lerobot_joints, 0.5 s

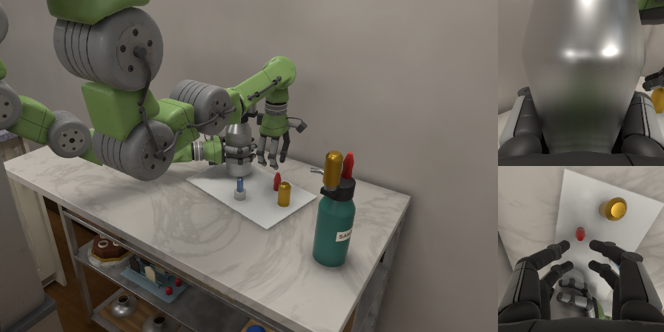R joints 1 7 76 13 140 118 -45, 584 -206 1020, 0 0 -100, -100 -8 0, 28, tips 19 -24 145, 18 21 145, -18 20 145, -18 -21 145. L joints -17 -3 41 32 132 -41 -26, 635 -101 1011, 68 -73 0, -73 -68 0, 30, tips 18 27 144, 18 -19 143, -18 -20 143, -18 19 143. Torso joints 842. Base. Camera -293 -674 1556, 74 46 -49, 54 -84 2
{"right_j1.pos": 0.8, "right_j2.pos": 7.2, "right_j3.pos": 75.9, "right_j4.pos": 13.1, "right_j5.pos": 140.1, "right_j6.pos": 117.9, "right_j7.pos": -45.4, "right_grip.pos": 22, "right_thumb_x.pos": 18.7, "right_thumb_y.pos": -23.6, "right_thumb_z.pos": 145.4, "right_index_x.pos": 18.4, "right_index_y.pos": 20.5, "right_index_z.pos": 145.1, "right_middle_x.pos": -18.4, "right_middle_y.pos": 19.7, "right_middle_z.pos": 145.2, "right_ring_x.pos": -18.4, "right_ring_y.pos": -21.1, "right_ring_z.pos": 145.0, "left_j1.pos": -16.9, "left_j2.pos": -2.9, "left_j3.pos": 40.7, "left_j4.pos": 32.2, "left_j5.pos": 131.7, "left_j6.pos": -41.4, "left_j7.pos": -25.5, "left_grip.pos": 24, "left_thumb_x.pos": 18.1, "left_thumb_y.pos": 26.9, "left_thumb_z.pos": 143.6, "left_index_x.pos": 18.4, "left_index_y.pos": -19.4, "left_index_z.pos": 142.8, "left_middle_x.pos": -18.4, "left_middle_y.pos": -19.8, "left_middle_z.pos": 142.7, "left_ring_x.pos": -18.4, "left_ring_y.pos": 19.2, "left_ring_z.pos": 142.9, "t1.pos": 841.6, "forward.pos": 0.0, "left.pos": 0.0, "turn_left.pos": 0.0}

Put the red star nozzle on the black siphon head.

{"right_j1.pos": 0.7, "right_j2.pos": 7.1, "right_j3.pos": 74.3, "right_j4.pos": 13.7, "right_j5.pos": 140.9, "right_j6.pos": 116.4, "right_j7.pos": -45.2, "right_grip.pos": 29, "right_thumb_x.pos": 18.7, "right_thumb_y.pos": -26.1, "right_thumb_z.pos": 146.4, "right_index_x.pos": 18.4, "right_index_y.pos": 26.3, "right_index_z.pos": 146.6, "right_middle_x.pos": -18.4, "right_middle_y.pos": 26.2, "right_middle_z.pos": 146.7, "right_ring_x.pos": -18.4, "right_ring_y.pos": -25.8, "right_ring_z.pos": 146.2, "left_j1.pos": -16.8, "left_j2.pos": -3.2, "left_j3.pos": 41.2, "left_j4.pos": 32.3, "left_j5.pos": 131.2, "left_j6.pos": -41.2, "left_j7.pos": -25.1, "left_grip.pos": 12, "left_thumb_x.pos": 18.7, "left_thumb_y.pos": -2.0, "left_thumb_z.pos": 130.1, "left_index_x.pos": 17.4, "left_index_y.pos": 8.6, "left_index_z.pos": 132.8, "left_middle_x.pos": -19.4, "left_middle_y.pos": 9.3, "left_middle_z.pos": 131.7, "left_ring_x.pos": -19.4, "left_ring_y.pos": -7.9, "left_ring_z.pos": 133.7, "t1.pos": 841.8, "forward.pos": 0.1, "left.pos": 0.0, "turn_left.pos": 0.0}
